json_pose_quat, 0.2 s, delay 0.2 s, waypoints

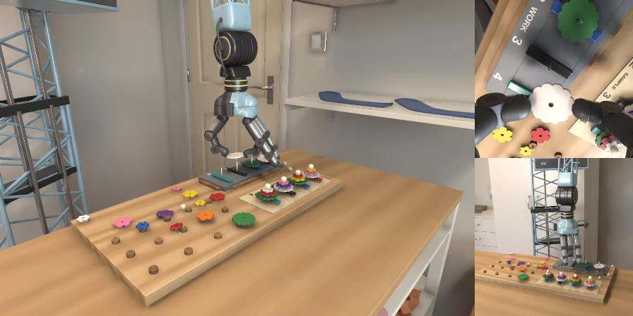R 646 25 99, 0 0 -100, 100 4 0, 41, tips 0 -35 158, 30 103 173, 0 29 159, -30 110 169. Camera 895 -757 373, -28 90 -32, 95 30 -1
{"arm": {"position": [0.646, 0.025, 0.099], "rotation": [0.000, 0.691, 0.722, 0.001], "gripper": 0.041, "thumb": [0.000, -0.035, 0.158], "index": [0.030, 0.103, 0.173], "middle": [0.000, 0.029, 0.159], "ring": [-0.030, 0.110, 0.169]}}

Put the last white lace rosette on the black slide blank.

{"arm": {"position": [0.642, 0.055, 0.082], "rotation": [-0.003, 0.694, 0.720, -0.003], "gripper": 0.026, "thumb": [0.000, -0.033, 0.157], "index": [0.030, 0.102, 0.173], "middle": [0.000, 0.025, 0.158], "ring": [-0.030, 0.112, 0.167]}}
